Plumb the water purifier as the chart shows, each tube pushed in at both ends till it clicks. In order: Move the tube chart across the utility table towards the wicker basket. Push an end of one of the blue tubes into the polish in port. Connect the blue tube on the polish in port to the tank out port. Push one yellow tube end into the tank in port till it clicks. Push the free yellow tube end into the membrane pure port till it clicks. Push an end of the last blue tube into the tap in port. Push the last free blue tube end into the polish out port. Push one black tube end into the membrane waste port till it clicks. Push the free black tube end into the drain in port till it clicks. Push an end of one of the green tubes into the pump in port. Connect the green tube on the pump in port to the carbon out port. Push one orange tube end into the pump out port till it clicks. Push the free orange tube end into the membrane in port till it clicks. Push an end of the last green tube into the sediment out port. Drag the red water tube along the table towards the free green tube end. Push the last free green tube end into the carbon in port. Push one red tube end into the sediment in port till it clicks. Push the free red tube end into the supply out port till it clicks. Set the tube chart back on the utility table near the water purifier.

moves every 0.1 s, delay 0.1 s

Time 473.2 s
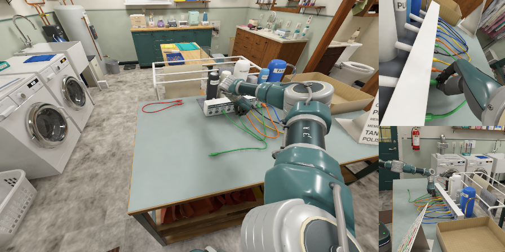C543 R570624409501599516600500496001t515538625i525552626m507555627r490541557l478541552e577554328 E464543

Rl500501499
hold
Rr500501499
R497498503501503500500
R495499507501506500500r500501499
R493498509502508501500
R492497511502508501500
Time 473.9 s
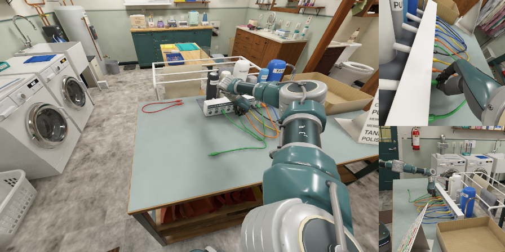C543 R569624411502599516599500487000t515538625i525552626m507555627r490543556l478542551e573554331 E464543

R492497511502505501500
R492497509
R493496509
hold
R494496509
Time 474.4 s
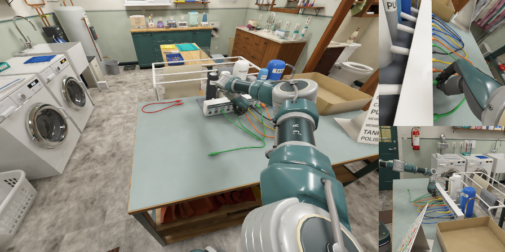C543 R569623412502599516599500484000t515538625i525552626m507555627r490543556l478542551e570554333 E464543

R495497506
R495496506
hold
R494496506
R493496506
R492497506
R492498505t505537481
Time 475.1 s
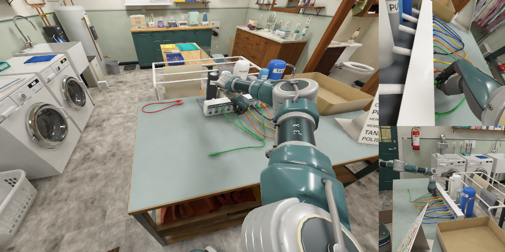C543 R569623412502599516599500484000t515538625i525553626m507555627r490543556l478542551e570554332 E464543

R496499504501494500500
R500499502500489500500
R501500500500489500500
R502500498500492500500
hold
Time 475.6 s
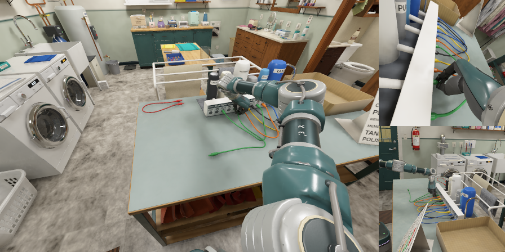C543 R570623411501599515600500495000t515538625i525553626m507555627r490543556l478542551e576554329 E464543

hold
hold
R499500500t504533484i494482492m498483490r500500501l500500501
R498500501501501500500t502515493i498498499m499495495r500499504l500500503
R498500500t500494499i500510500m500510498r500498508l501498506
Rt500486500i499516499m500514499r500499506l501498507
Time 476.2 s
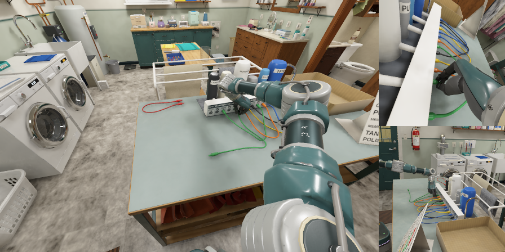C543 R570623411501599516600500496002t515538624i524554627m506556626r490542558l478542553e576554329 E464543

R499499499t501484500i499515498m500515500r500500503
R499497496m500508500r500500502l500499503
R501487492499495501500t500496500i500503500r500500502
R504478486497490501500t500500501
R507476475496486501500m500500501r500499501
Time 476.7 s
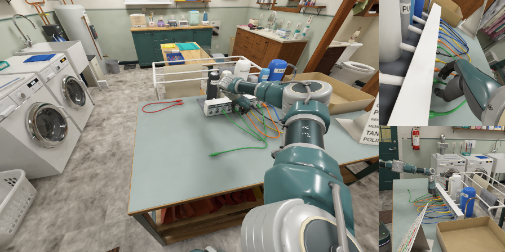C543 R570620409499599515600501501032t515523624i523570625m507570625r490541565l478539559e581553325 E464543

R510480465495483501500t500501500r500499501
R511485462496484502500m500499500
R509489467497487502500
R505494481498492501500
R501498493
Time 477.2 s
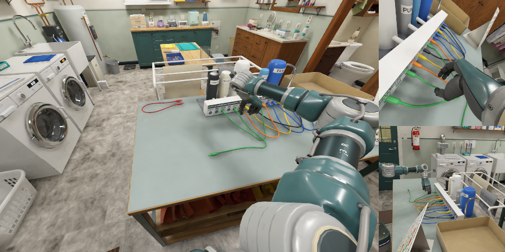C543 R574612393494600507596504527031t515524624i524570625m507570625r490540566l478539559e597559311 E464543

hold
hold
hold
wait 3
Rt500499500i500502500m500499500
Rt500492501i499511502m499492496
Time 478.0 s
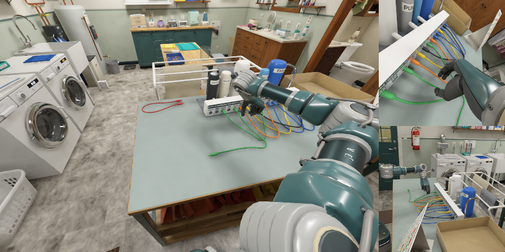C543 R574612393494600507596504527031t515523624i524571626m507569625r490540566l478539559e597559311 E464543

Rt499479502i496523502m498481479
Rt500470500i496530499m499475460
Rt500473497i494524496m501484459
Ri495513496m501494476
Rm501499491
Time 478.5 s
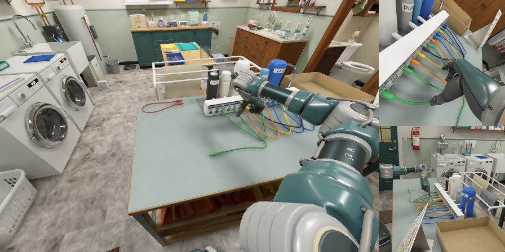C543 R574612393494600507596504527068t515491624i517604625m506543579r490540566l478539559e597559311 E464543

Rt500497499m500500495
hold
hold
hold
R486494502500496500500t500506502i499498501
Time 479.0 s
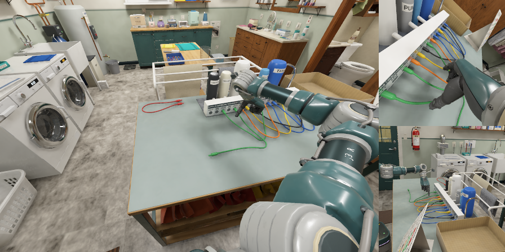C543 R574612393494600507596504528070t515488623i516603625m506543574r490540566l478539559e597558311 E464543

R471488505500492499500t500513502i499493501
R458484509500487499500t500515500i499488500
R452483510499484499500t500512497i500488497
R449484511499482500500t500509492i500490491e479483518
R448486511500480499500t501511485i501489484e478484518
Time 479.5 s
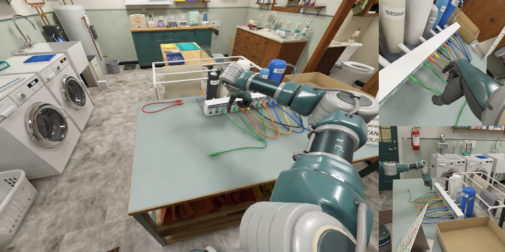C543 R551604399494600504585503552041t515508619i515585619m506543574r490540566l478539559e589552319 E464543

R448487512500479499500t501510486i501489486
R447490511500478499500t501511490i501490491
R447492512500477500500t501509496i501494499
R447494511500476499500t501510497i501497498m500500499r500500499l501500499
R447496512500475499500t500500499i500498499m501500500r500500501l501500500
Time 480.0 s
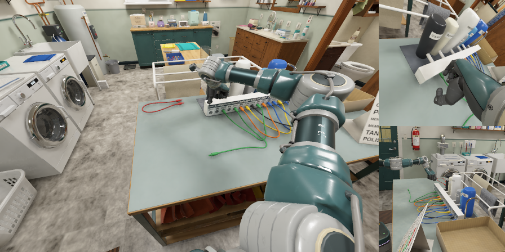C543 R526600404495600501561502579020t517523607i517573608m506543574r490540566l479539559e576546327 E464543

R446498511500475499500t499500500i500496500r500500501
R447499511501475499500t500499501i500497501r500500501
R447500511501475499500t500502500e471494512
R447503512501476500500t501506498i501494497m499500499r500500499l500500499
R447506512501477500500t500501500i500499500m499500500r500500499l500501500
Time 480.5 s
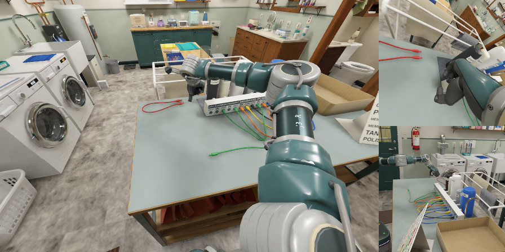C543 R495602412498600499516501599014t517526606i517567606m506543574r490540566l479539559e561543335 E464543

R448510512501477499500i500501500r500501500l500500501
R449512511501478499500r500500501l500500501
R450516511501479500500
R451519511501481500500
R453522510502483500500
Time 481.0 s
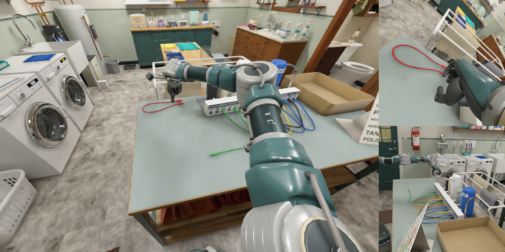C543 R469610418500600499478501597017t517524607i517569607m506543574r490540567l479539560e541548340 E464543

R455524510502485500500
R463522508501489500500
R472517506501494500500
R485509502
hold
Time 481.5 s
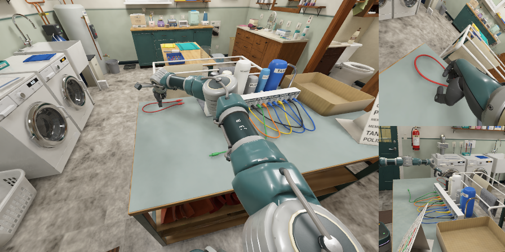C543 R454619421500600500464500593017t517524607i517569607m506543574r490540567l479539560e523556340 E464543

hold
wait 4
R500499498
hold
hold
R495509498500497500500t501503500i500498501
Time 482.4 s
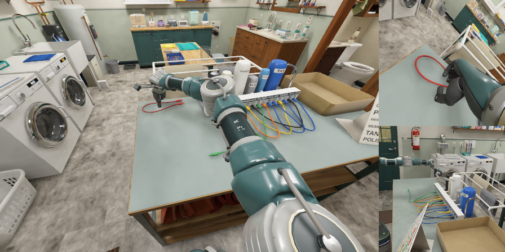C543 R454619421500600500465500594017t517524607i517569607m506543574r490540567l479539560e523556340 E464543

R491518499500494500500t501505499i501496499m500500499r500500499l500500499
R490524499500494500500t500502500i500498500m501500500
R492522499501495500500t500502499i500497499
R495519498t500509496i501491496m500500498r500500498l500500498
R498515498t500501500i500500501m499500500r500500501l500500501
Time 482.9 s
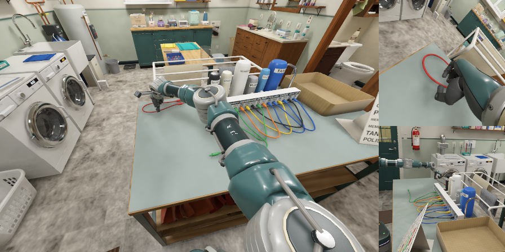C543 R450631422500600500457500590005t517532604i518561605m506543573r490540565l478539558e517564339 E464543

R500511498500500500500t501505499i501494499m500500499r500500499l500500499
R501509498t500496502i499504502m500500502r500500501l501500501
hold
R500501497
hold
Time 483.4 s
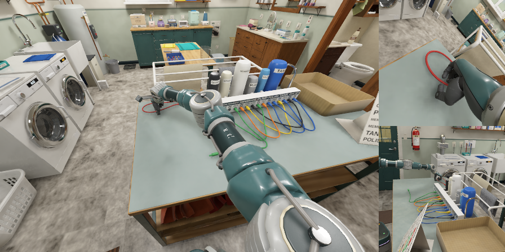C543 R450634422500600500457500590009t517530606i518564607m506543575r490540566l479539559e515567339 E464543

Ri500501501
hold
R500501497
R500503497
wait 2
Rt500504501i500496501
R500502497
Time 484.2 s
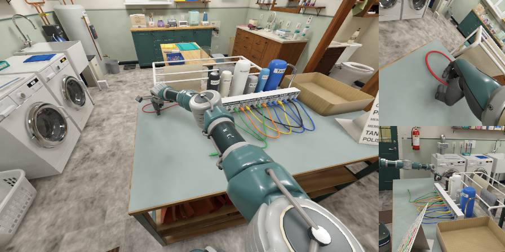C543 R450634422499600501457499590008t517531606i518563607m506543575r490540566l479539559e515567339 E464543

Ri500496501
Rt500503500i500495500
hold
Rt500502500i500495500
Rt500502500i500496501
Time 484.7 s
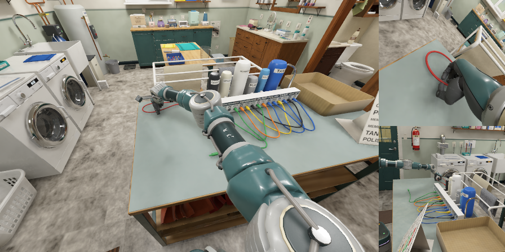C543 R450634422499600500457499590001t517534606i518558607m506543575r490540566l479539559e515567339 E464543

R501499497t500502500i500496501
R501497497t500503500i500496500
R501497497t501503500i501495500
Rt501503500i501495499
Rt501504500i501495499
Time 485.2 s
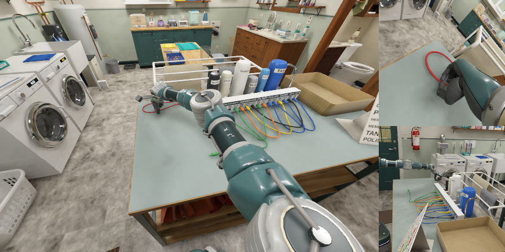C543 R450634422500600500457500590000t517537607i519553609m506543575r490540566l479539559e516566339 E464543

Rt500505499i500494498
Rt500503498i500496498m500500499
Rt501507496i501493495m500500497r500501498l500500498
Rt501510494i502490493r500500497
R500499497m500500497r500500497l501500497
Rm500500497r500500497
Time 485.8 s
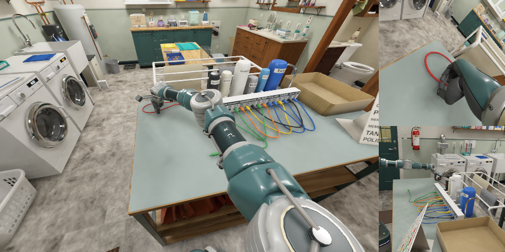C543 R450634422500600500457500590000t518537607i521552609m506543571r490540563l479539557e516566339 E464543

Rt501510495m500500497r500500497l501500498
Rm500500497r500500497l500500498
Rm500500497r500500497l500500498
R502499490m500500497l500500498
R505499476500501500500m500500497r500501497l500501498
